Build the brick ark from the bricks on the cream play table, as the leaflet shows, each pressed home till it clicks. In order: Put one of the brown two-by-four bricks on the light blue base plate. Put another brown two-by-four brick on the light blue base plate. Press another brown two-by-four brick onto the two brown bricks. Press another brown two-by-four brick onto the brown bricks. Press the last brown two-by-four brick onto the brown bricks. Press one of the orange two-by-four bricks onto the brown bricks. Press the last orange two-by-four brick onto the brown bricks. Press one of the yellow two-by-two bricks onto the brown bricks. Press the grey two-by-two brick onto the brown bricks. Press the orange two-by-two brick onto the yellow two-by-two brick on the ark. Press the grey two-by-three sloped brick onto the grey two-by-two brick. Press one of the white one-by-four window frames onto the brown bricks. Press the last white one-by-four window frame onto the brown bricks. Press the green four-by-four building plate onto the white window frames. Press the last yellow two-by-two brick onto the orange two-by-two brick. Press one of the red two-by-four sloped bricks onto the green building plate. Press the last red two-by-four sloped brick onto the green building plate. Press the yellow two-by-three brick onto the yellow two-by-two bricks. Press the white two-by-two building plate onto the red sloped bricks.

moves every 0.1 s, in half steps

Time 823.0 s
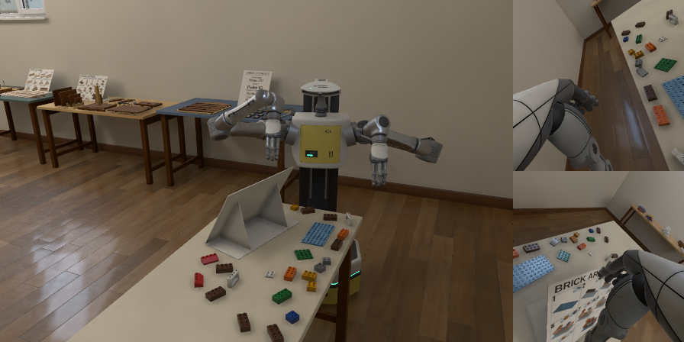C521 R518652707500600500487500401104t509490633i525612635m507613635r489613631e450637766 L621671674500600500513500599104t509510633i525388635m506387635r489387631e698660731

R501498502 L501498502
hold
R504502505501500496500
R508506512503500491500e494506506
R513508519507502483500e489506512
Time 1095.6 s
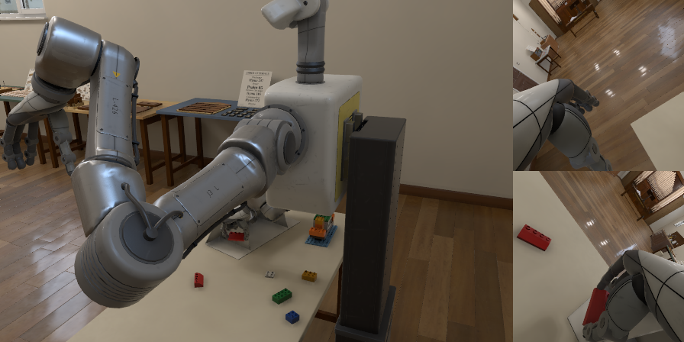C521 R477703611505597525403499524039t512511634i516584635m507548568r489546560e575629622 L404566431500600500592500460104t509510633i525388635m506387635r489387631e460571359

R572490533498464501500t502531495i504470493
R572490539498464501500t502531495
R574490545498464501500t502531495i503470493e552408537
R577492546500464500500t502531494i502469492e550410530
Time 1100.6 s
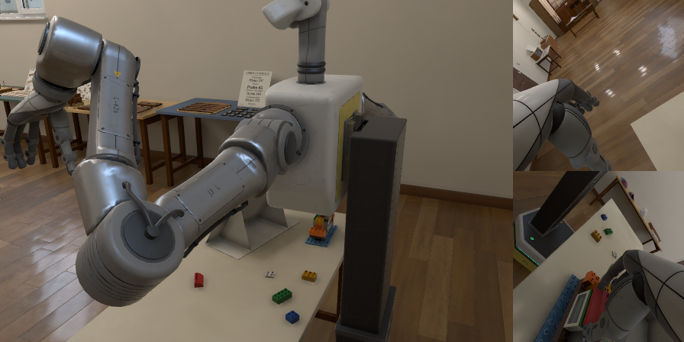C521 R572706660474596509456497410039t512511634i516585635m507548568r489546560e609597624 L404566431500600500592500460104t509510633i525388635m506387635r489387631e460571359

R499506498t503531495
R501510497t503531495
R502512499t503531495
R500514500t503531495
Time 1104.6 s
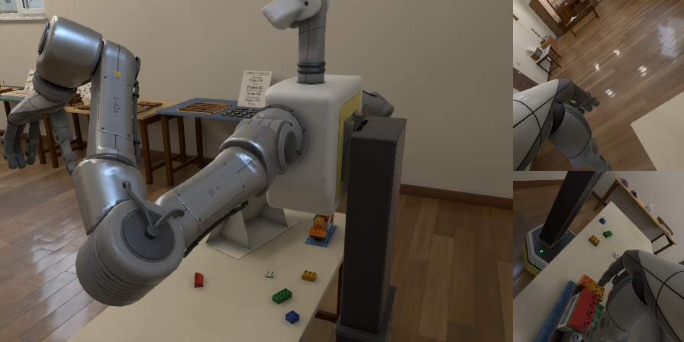C521 R569698662491599504456499410048t511507634i516595635m507547580r489543571e604588631 L404566431500600500592500460104t509510633i525388635m506387635r489387631e460571359

R499498498
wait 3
Rt501502500i500496500
Rt501506500i500493500
R501500497t502509500i500490500
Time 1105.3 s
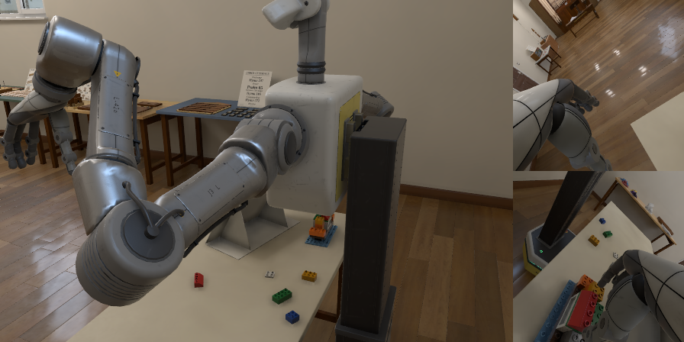C521 R569698662491599504456499410044t512509634i516591635m507547580r489543571e604588631 L404566431500600500592500460104t509510633i525388635m506387635r489387631e460571359

Rt502510500i500490500
Rt502510500i500490500
Rt501508500i500490500
Rt501507500i500489500
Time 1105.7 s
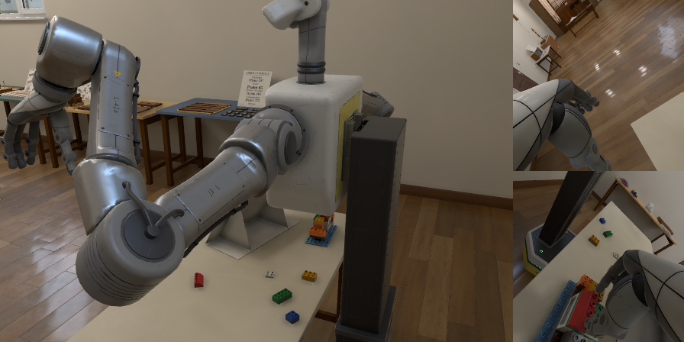C521 R569699661491599504456499410025t514521634i516577635m507547580r489543571e604588631 L404566431500600500592500460104t509510633i525388635m506387635r489387631e460571359

Rt501507500i500490500
Rt502509500i500495500
Rt500501500
Rt500508498i501489497m500500498r500500499
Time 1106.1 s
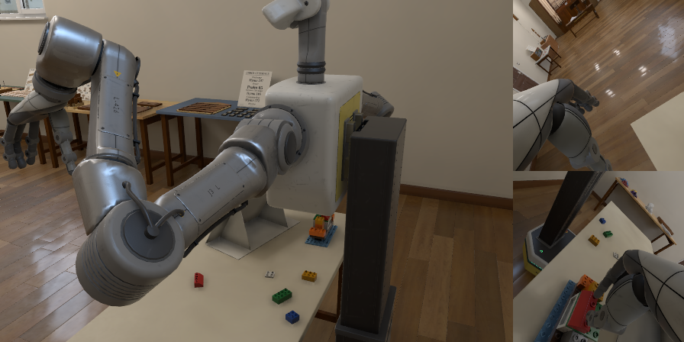C521 R569699661491599504456499410012t515529634i517569636m507547580r489543571e604588631 L404566431500600500592500460104t509510633i525388635m506387635r489387631e460571359

Rt500500501i500498500m499500500r500500501
Rt501503501r500500501
Rt500502501m500500501
Rt501511497i501491497m500500499r500500498
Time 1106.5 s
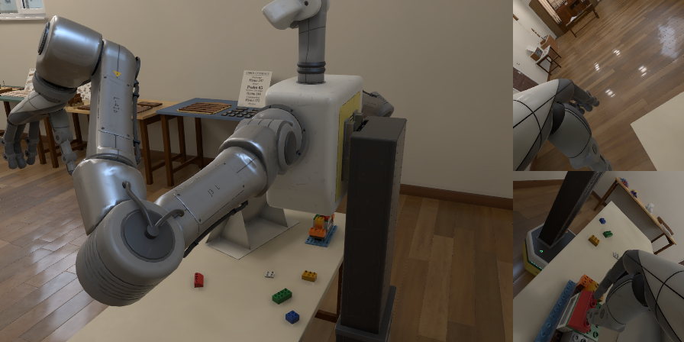C521 R569699661491599504456499410009t515532635i517566635m506547580r489543572e604588631 L404566431500600500592500460104t509510633i525388635m506387635r489387631e460571359

Rt500502500i499501500m500499500r500500499
Ri500503501
Rt499496501r500500501
Ri500502500
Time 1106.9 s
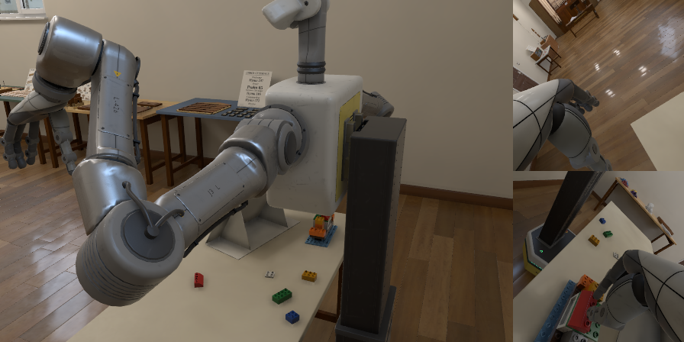C521 R569699661491599504456499410005t516535634i517566636m507547580r489543571e604588631 L404566431500600500592500460104t509510633i525388635m506387635r489387631e460571359

hold
hold
hold
R501500497
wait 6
R502500499
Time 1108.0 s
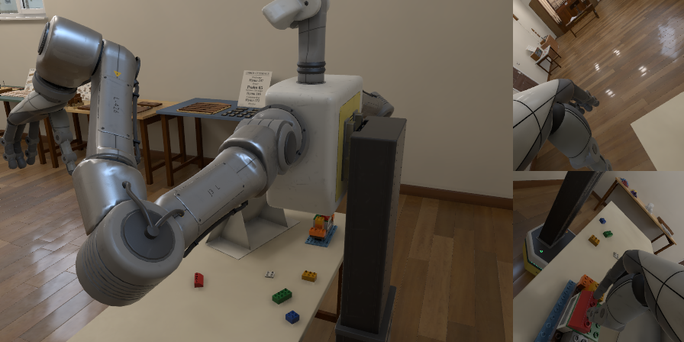C521 R569699661491599504456499410006t516534634i517566635m506547580r489543571e604588631 L404566431500600500592500460104t509510633i525388635m506387635r489387631e460571359

hold
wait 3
R503500497
R503504497
R501506497
